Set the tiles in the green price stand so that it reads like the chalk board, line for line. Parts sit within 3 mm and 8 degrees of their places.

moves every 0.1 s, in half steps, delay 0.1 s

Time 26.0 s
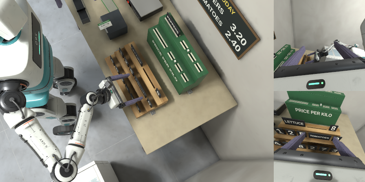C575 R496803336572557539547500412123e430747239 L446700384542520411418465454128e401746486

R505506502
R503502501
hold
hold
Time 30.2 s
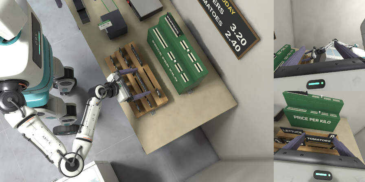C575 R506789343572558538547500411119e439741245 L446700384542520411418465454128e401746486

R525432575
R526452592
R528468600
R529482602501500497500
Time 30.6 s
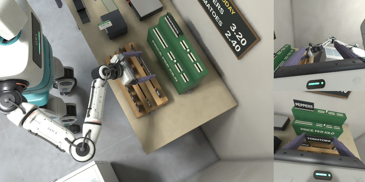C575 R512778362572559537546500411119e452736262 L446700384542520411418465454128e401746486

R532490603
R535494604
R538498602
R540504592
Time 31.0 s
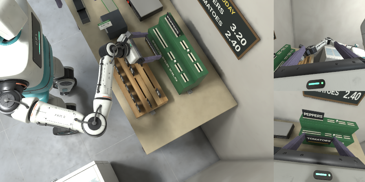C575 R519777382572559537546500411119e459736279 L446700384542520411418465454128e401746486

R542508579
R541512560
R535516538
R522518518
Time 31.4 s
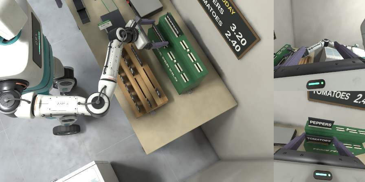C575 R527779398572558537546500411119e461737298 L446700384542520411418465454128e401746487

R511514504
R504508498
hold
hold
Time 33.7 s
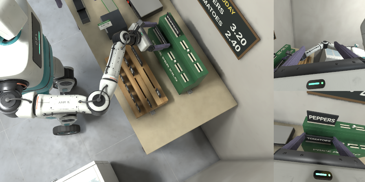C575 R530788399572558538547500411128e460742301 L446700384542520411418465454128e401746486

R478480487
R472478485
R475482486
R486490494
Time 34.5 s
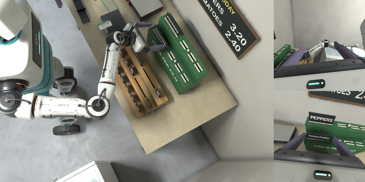C575 R524783396572558538547500411122e460740296 L446700384542520411418465454128e401746486

R495504480500500500460
R489510461500500500460
R482514442
R477518429
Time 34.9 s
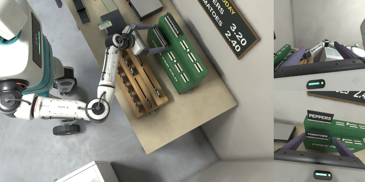C575 R522784390572558538547500411114e460741288 L446700384542519411418465454128e401746486

R475522419501500502460
R472522413499500503464
R470524410
R469526408
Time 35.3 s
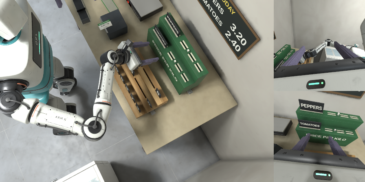C575 R516789371572558538547500412061e454743269 L446700384542519411418465454128e401746486

R472528409499500503500
R472528409
R470530410497500504500
R470530410
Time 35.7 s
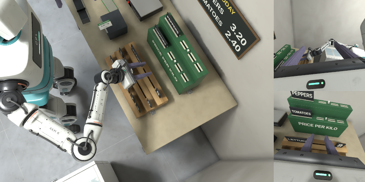C575 R509795351571559538547500412047e443744251 L446700384542519411418465454128e401746486

R471530412
R471530412499500503500
R470532410
R471532412498500501500
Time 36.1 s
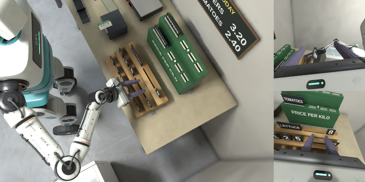C575 R503800333570561537547500412047e432743239 L446700384542519411418465454128e401746486

R473532420
R477530429
R484530446
R494528465
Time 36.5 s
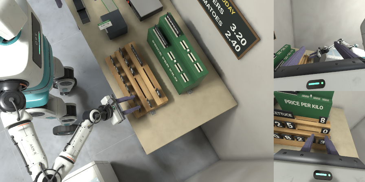C575 R497808314570561537547500412047e414740228 L446700384542519411418465454128e401746486

R502520486
R508510498
R506504504
hold
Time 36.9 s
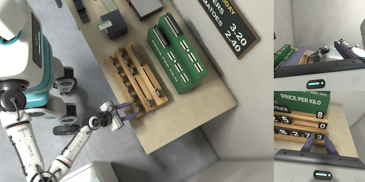C575 R497812311570561537547500412047e414740228 L446700384542520411418465454128e401746486

hold
hold
hold
hold
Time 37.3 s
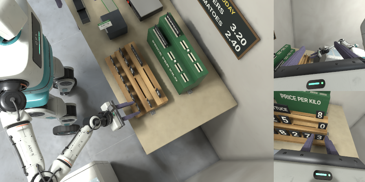C575 R497812311570561537547500412047e414740228 L446700384542520411418465454128e401746486

R500502500
R504502500
R507504501
R508506503
R506506504
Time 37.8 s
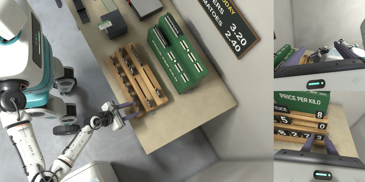C575 R498812311570561537547500412047e415741228 L446700384542520411418465454128e401746486

R506506504
R509508504
R509508504
R507506505
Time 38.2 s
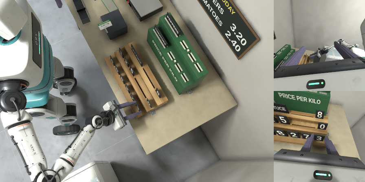C575 R500814312570561537547500412047e417742229 L446700384542520411418465454128e401746486

R506506504
R508506503
R506504504
hold
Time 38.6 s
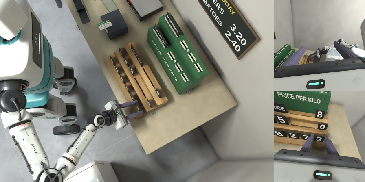C575 R502815313570561537547500412047e418743230 L446700384542520411418465454128e401746486

hold
hold
hold
hold
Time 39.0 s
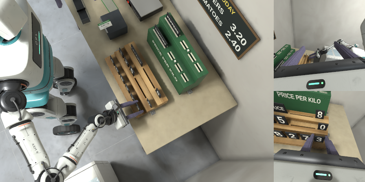C575 R502815313570561537547500412047e419743230 L446700384542520411418465454128e401746486

hold
hold
R500500500500500500486
hold
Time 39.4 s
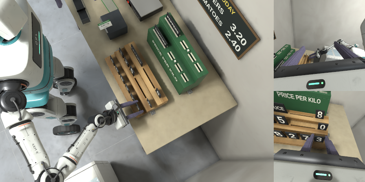C575 R502815313570561537547500412047e418743230 L446700384542520411418465454128e401746486

hold
hold
hold
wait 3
R500486500
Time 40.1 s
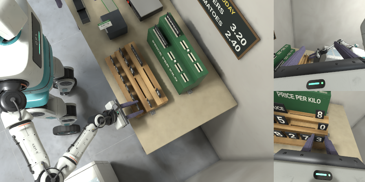C575 R502815313570561537547500412044e418743230 L446700384542520411418465454128e401746486

R500468500
R500448500
R504434503
R514418515e510466502
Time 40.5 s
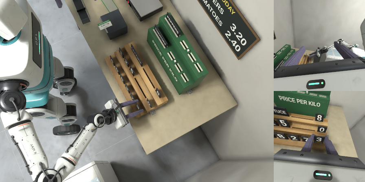C575 R502807313570561537547500412044e417739229 L446700384542520411418465454128e401746486

R525408532
R537414551
R546426564
R554436571
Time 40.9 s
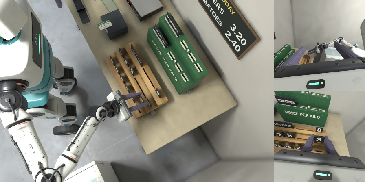C575 R508788322570561537547500412044e427733234 L446700384542520411418465454128e401746486

R555444578
R557450581
R557456581
R559460582
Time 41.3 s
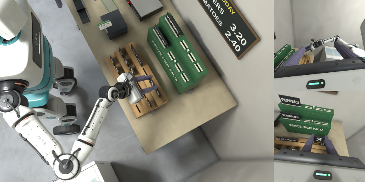C575 R519778337569562537547500412044e440730244 L446700384542520411418465454128e401746486

R560464584
R560464584
R562466583
R564470582
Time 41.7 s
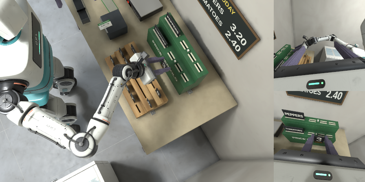C575 R532769355569562537547500412044e453727263 L446700384542520411418465454128e401746487

R566474581
R565480575
R563486567
R555496551
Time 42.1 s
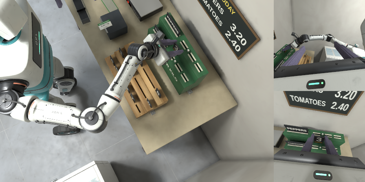C575 R548763375569562537547500412044e461724290 L446700384542520411418465454128e401746487

R543506532
R526512516
R511514504
hold
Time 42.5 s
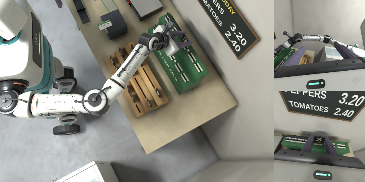C575 R556765382570562537547500412044e461726299 L446700384542520411418465454128e401746486

R502502499
hold
hold
R499502498
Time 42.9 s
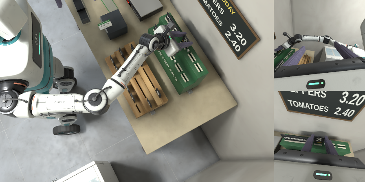C575 R556765382570561537547500412044e461726299 L446700384542520411418465454128e401746486

R499504498
R500508500
R500510500
R500512500
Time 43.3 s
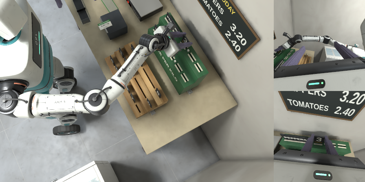C575 R556767382570561537547500412044e461727299 L446700384542520411418465454128e401746486

R500512500
R500512500
R500510500
R500510500
